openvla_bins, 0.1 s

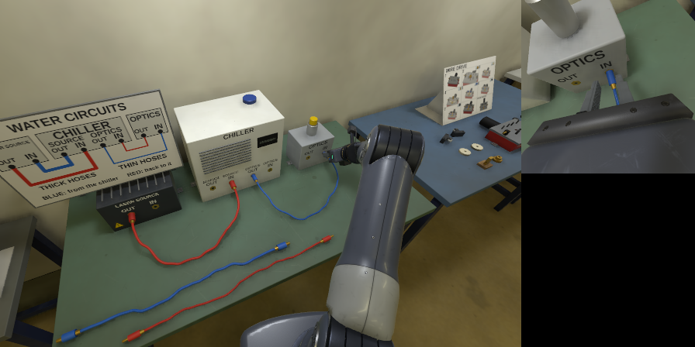R 287 -83 1020, -28 -7 96, 93 -26 25, 30. Base. Camera 772, 0 -69 -72

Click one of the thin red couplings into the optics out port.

126 135 118 123 138 136 70 128 128 128
